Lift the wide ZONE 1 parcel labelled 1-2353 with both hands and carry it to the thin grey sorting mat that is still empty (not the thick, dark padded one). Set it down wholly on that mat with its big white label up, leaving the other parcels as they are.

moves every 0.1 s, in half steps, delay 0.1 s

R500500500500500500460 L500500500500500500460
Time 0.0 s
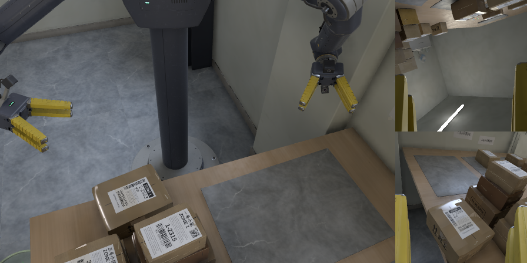C549 R415660394596523481484487402110e328659485 L600667422486526404597485482110e585583432

R500500500500500500460 L499504483500498494460e478504488
R500500500500500500460 L499514459502496486460e437518468
L495522434503494476500e384542447
R499500499500500500460 L494528420501490469460e341568438
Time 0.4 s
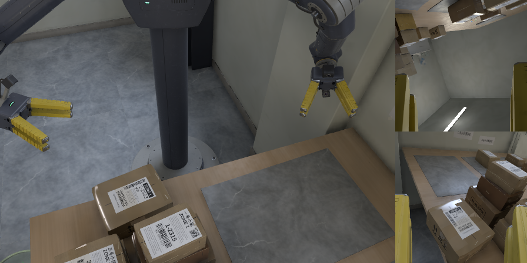C549 R415660394596523481484487402096e328659485 L600669414490528404596476483096e573587426

R500500500500500500460 L490526418499492465460e337578451
R500500500500500500460 L489524426496494462460e368564470
R500500500500500500460 L492522440494496462460e409548485
L495520452492498461500e420556493
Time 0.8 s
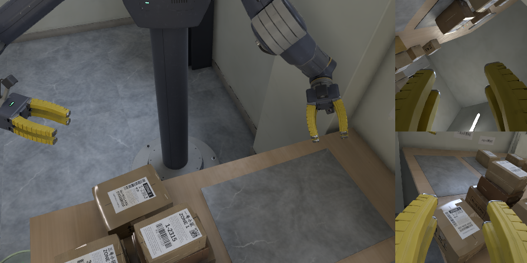C549 R415660394596523481484487402043e328659484 L598674398501527404586451487043e546601419

L495516463491500462500e430562497
L494512473491504462500e450556501
L496510483491506462500e468550503
L497508489491508465500e475552504
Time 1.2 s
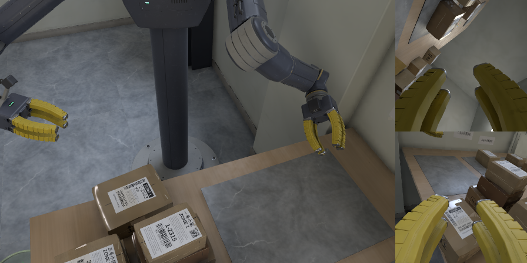C549 R415660394596523481484487402031e328659484 L597677392504519402569429488031e535613418

L498506493491510465500e475556507
L500504494492512464500e476560508
L501504499494514465500e479562511
L500502500497514465500e480562514
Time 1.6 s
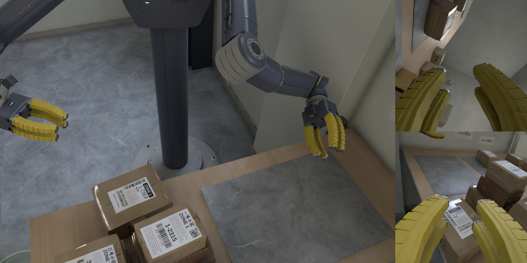C549 R415660394596523481484487402031e328659484 L597678391499514401547413487031e530626420

L500502500497514465500
L500500500498514466500
L499502501498514466500
L499500501501516466500
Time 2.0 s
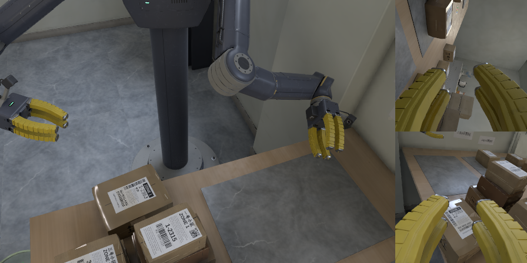C549 R415660394596523481484487402031e328659484 L597678391491514401521404484031e526638424

L499500499502516467500
L499500499502516467500
L496500499502516467500
L496500499505518467500
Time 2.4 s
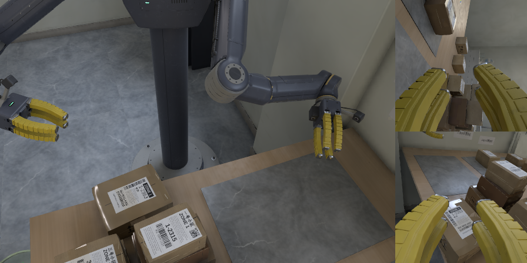C549 R415660394596523481484487402031e328659484 L597678391483520403494402480031e525648428

L494500497505518467500
L491502498507518468500e494546524
L490500496507518468500e494544524
L489500498507518468500e496542523
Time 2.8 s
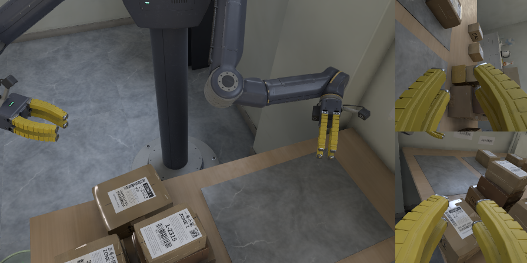C549 R415660394596523481484487402031e328659484 L595678390476530408468408478031e524658433

L489500498505518470500e496538523
L486500498507518471500e497538524
L484498497508518470500e497538524
L483498498508518470500e500544530
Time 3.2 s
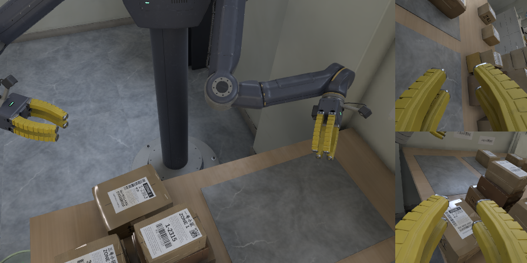C549 R415660394596523481484487402031e328659484 L592678389472542413445419479031e523667438

L479498500508518470500e504554538
L476498500508520470500e508560545
L472498502507520471500e514560547
L469498502508520473500e520558550
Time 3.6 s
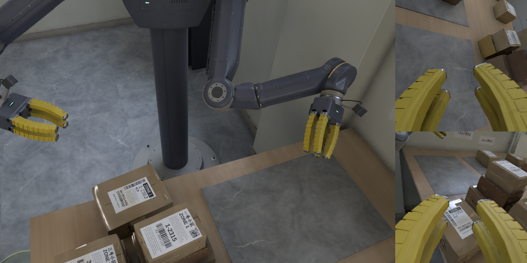C549 R415660394596523481484487402031e328659484 L587678389471554421426435483031e525679447

L468498503508520473500e526556552
L465498503508520473500e531554552
L461500505507522471500e536550553
L456498507506522473500e541546553
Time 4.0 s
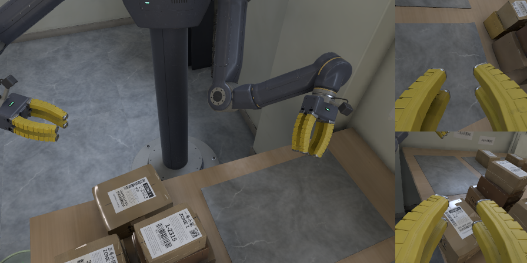C549 R415660394596523481484487402031e328659484 L579677390473566430411454491031e531690458

L452498511507522474500e547542553
L448498513507522474500e551536551
L443498513506522473500e558532549
L437498516506524473500e566526549
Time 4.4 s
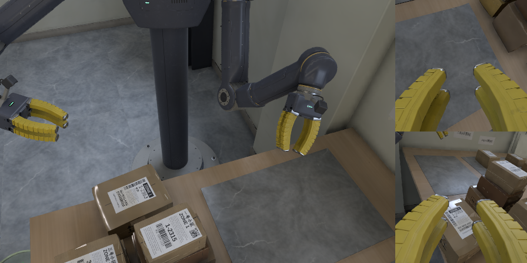C549 R415660394596523481484487402031e328659484 L567677392478575438403474504031e542699469

L432498519504524474500e572518543
L428498521504524474500e573510536
R500508494497498503500 L421500523504524474500e572502527
R501522484493496510500 L415502526503524476500e566494516
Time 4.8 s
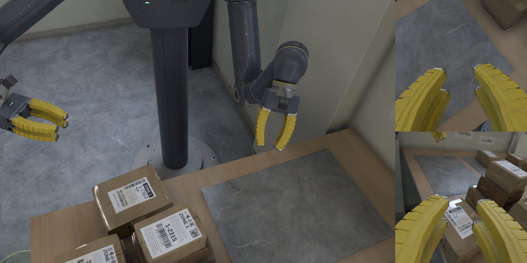C549 R415661393595523482484486402031e328659484 L551677397484581444402495520031e557701477

R501534474487492518500 L409504526501526474500e557488505
R501542466484490524500 L405506528500526473500e545484495
R501548460483488525500 L401510527499526475500e536480484
R501552460482488527500 L399514525497528476500e517482478
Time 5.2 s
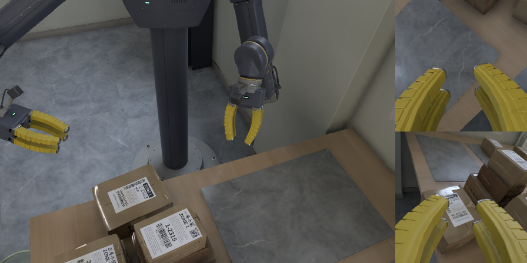C549 R416670386592535485495474404031e331658476 L531680403492584447408515537031e568698477

R501552460483488528500 L401518521494528476500e492490476
R501550460483488528500 L399522517493528478500e469498480
R501550460482488527500 L406526509495528479500
R502552462482488527500 L414530503495528479500
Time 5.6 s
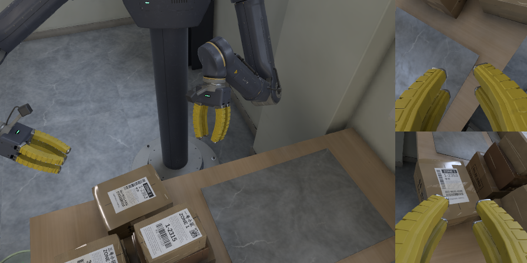C549 R416681378585551488510462408031e336657466 L510685407497583445422532554031e564696472

R505554461482488527500 L422536497493528481500
R504554463482488527500 L429542493492528482500
R507552466483490528500 L438544485493528483500
R508552464483490528500 L448546480493528483500
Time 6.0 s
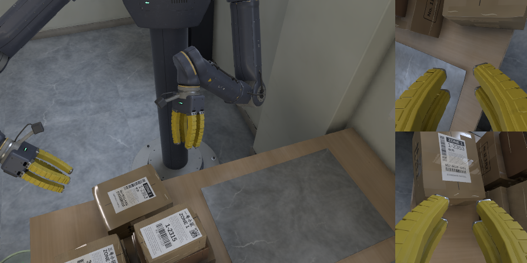C549 R417692370575565488526454415031e341656458 L494694406497582442440545566031e550702477

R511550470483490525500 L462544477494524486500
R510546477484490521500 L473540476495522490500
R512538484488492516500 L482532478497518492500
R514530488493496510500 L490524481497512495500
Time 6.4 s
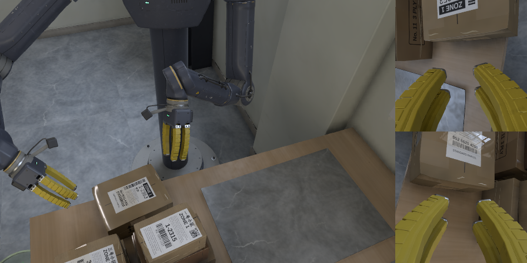C549 R419702365566574486540450423031e346656452 L487703401495580441456551574031e543706483

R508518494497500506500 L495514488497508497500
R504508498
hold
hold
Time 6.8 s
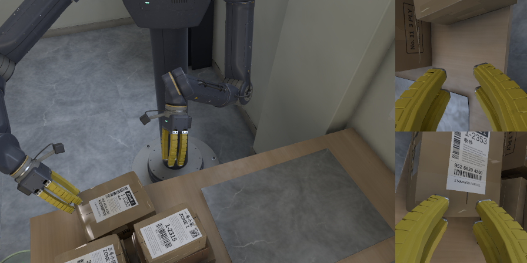C549 R420705364564576485541450424031e348657451 L487705400494580440460553575031e543706484

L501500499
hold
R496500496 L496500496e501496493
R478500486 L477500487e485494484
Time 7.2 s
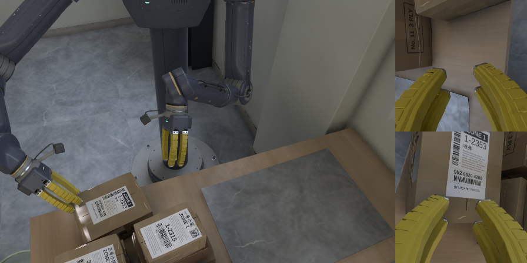C549 R420705363564576485541450424031e348657451 L486705400494580440459553575031e543706483

R459502474 L459500477
R446506465500498500500 L444504469
R450514463 L446512465500498500500e445490480
R473536468 L460532464e457496494
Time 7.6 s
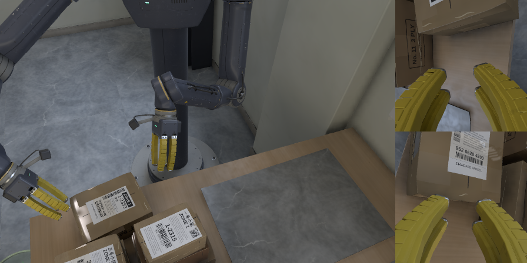C549 R410706357564575485542450424031e349655448 L476707393494580440459553574031e533704479

R499560475 L477550466e469504510
R519568479 L490562469e477508520
R523564483 L497562470e484508518
R526550489 L497548473e488504511
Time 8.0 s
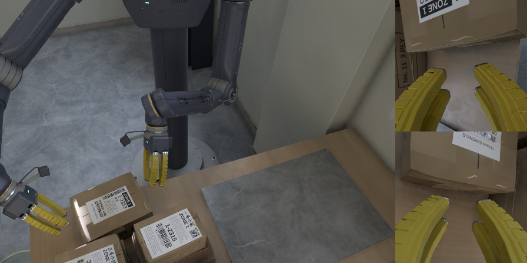C549 R412719352564575486542450424031e358659444 L473718386495580441459553574031e527705481

R525534493 L494534476e487500502
R525516499 L489516479e487496494
R523506504 L485504484
R522500509 L482500487
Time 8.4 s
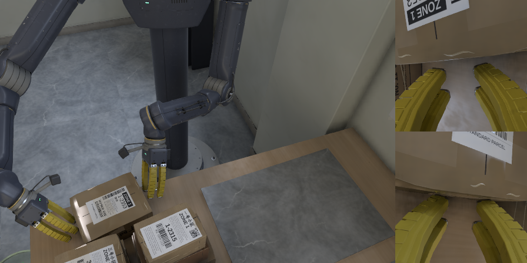C549 R417724351564576485542450424031e362662443 L470723381494580440459553574031e524704480

R520498510 L484500491
R522492509 L485492492
R525482509 L488482495
R530470511 L494466497
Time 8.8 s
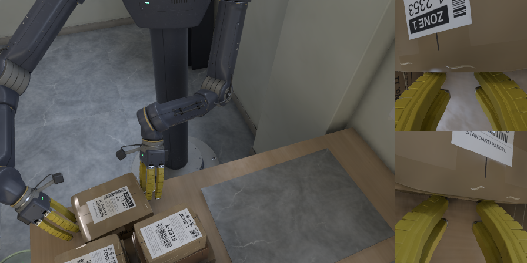C549 R417722352563576484542450424031e360661444 L470722381495580440459553574031e523704480

R539462513 L500456503e510492482
R545464516 L509458505e519494482
R546470517 L512466505
R538484515 L501480501
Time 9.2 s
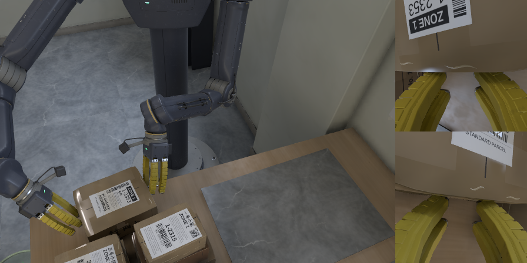C549 R422715354563576484542450424031e358660444 L474715382495580440459553574031e528703478

hold
hold
hold
R543494517 L504490504
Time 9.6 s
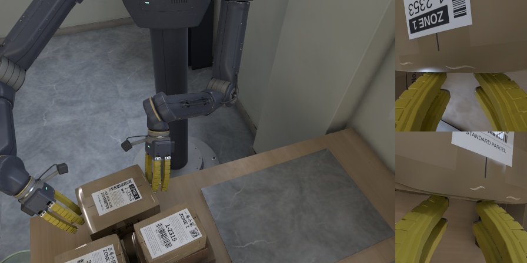C549 R422714354563576484542450424031e357660444 L475714383496580440458553574031e528703477

R567490525 L525484511
R593484537501500496500e513524506 L551480521499504501500e551506509
R606482547501502496500e516528509 L569478525499506501500e573506512
R618480554503504497500e520528507 L582478528499508501500e583506518
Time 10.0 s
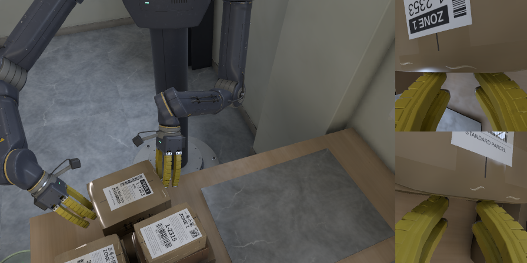C549 R435712359563576483540450424031e358662446 L488711387495580440460553575031e540705480

R622480556503504497500 L585478528499510501500e585504522
R624482557501504496500 L587480529499510501500e585500528
R624484557501504496500 L588482531500510503500e583498534
R624486557501504496500 L588484531500508503500e581496538
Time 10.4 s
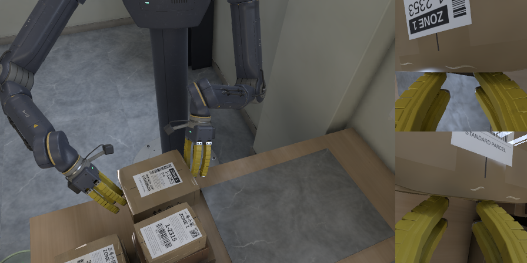C549 R455708369561576480536450422031e363667446 L510707394492580441464553577031e561705487

R624488557503504497500 L588488531499508501500e573496544
R624490557503504497500 L587490529499508501500e540508557
R626492554501504496500 L588494528500508503500e505520563
R627496550501504496500 L589498523500508503500e483524560
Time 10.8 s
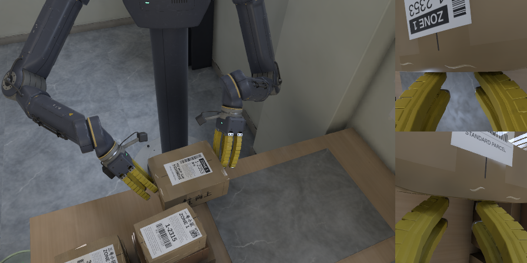C549 R477706378560576477532450420031e373672444 L532705401489580441468553578031e572706499

R628498543501504496500 L591502515499508501500e477520549
R626500533501504496500 L591504504499508501500e449524530
R627504523500504497500 L590508495500508503500e422524506
R625508507501504499500 L587512484500508503500e421516480
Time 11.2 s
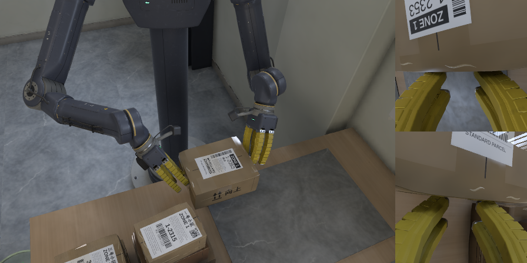C549 R499708383559576474528450418031e390677440 L555706403486580442472553580031e565710506

R623508495500504497500 L585516471500506503500e438504458
R617510481500504497500 L578518455500506503500e456492439
R612512471501504496500e605490476 L572518444499508501500e472484426
R606512463501504496500e599476473 L567518437499508501500e483478423
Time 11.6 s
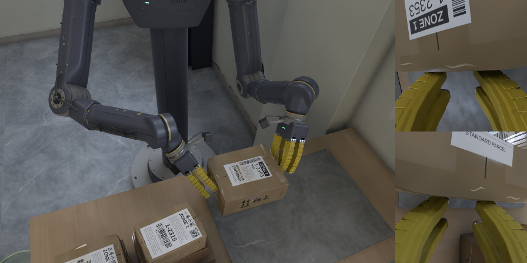C549 R519711377558576472525450417031e410677436 L577710395483580443476553581031e558709495

R600512461500504497500e599476479 L562518437499506501500e489472423
R591518464e592474481 L552524442499506501500e480472426
R581524470498502496500e583476488 L541530451e469474432
R565528478 L523534462e463478445
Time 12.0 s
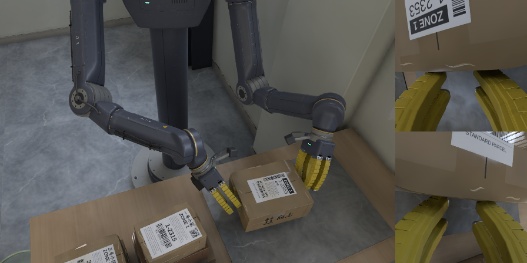C549 R534717368557576470522450416031e427672431 L592715384481580443478553582031e556703480

R552528487 L511536472e462484458
R541524496 L499532480e466488469
R531518501 L491526486e471492479
R517506502 L491514492e476494484
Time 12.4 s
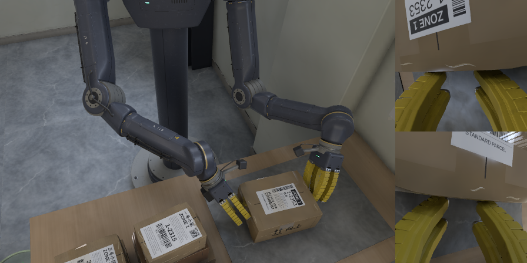C549 R539723365558576470522450416031e435672433 L597722381481580443478553582031e551700474

R506502503 L491506495e484494488
R504502501 Le488496492
R506502503500500500500 L491502498
hold
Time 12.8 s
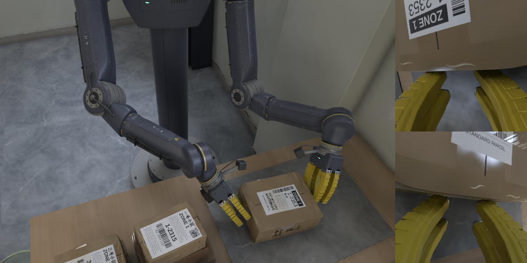C549 R539723365558576470522450416031e435672433 L597722380481580443478553582031e550699472

hold
R493496499500500500540 L504496501500502500540e497494489
R480484498500500500540 L516486506500502500540e498488482
R476460506500500500540 L519460517500500500540e500488482
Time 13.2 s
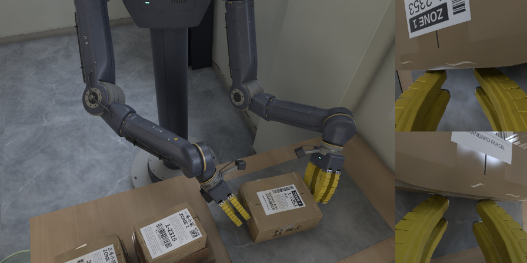C549 R537721364558576470522450416031e432672432 L599721381480580443479553582033e549698470

R483436522500500500540 L513436530500500500540e501490487
R488420535500500500540 L505420539500500500540e511496497
R487416539500500500540 L501414544500500500540
R488416540500500500540 L501414544500500500539
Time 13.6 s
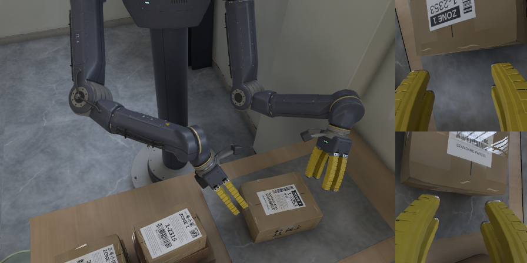C549 R534706371558575469522449417066e423668429 L600705389481580443478554582072e552698470

R489420539500500500540 L498420541501502501500
R490434532503500500538 L496434534
R493452523 L497452524
R496476513 L498474511
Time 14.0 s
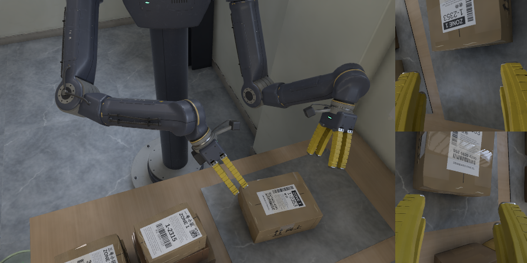C549 R532692378558575470521450416094e418663425 L600691396481580443479553582101e563699475

R499492504500498500500
hold
hold
hold
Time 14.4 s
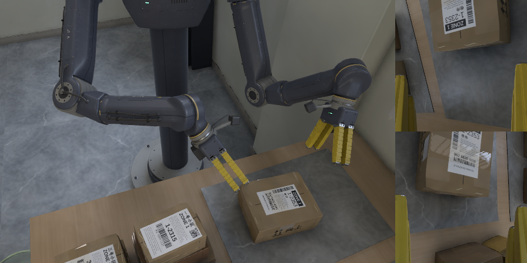C549 R532691378559575470522450416110e417662425 L600690396480580443479553582110e565698476

hold
hold
hold
hold
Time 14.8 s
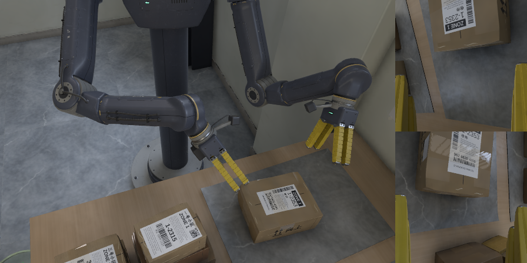C549 R532691378559575470522450416110e417662425 L600690396480580443479553582110e565698476

hold
hold
hold
hold
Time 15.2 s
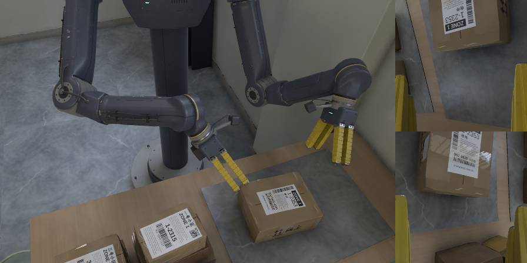C549 R532691378559575470522450416110e417662425 L600690396480580443479553582110e565698476

done
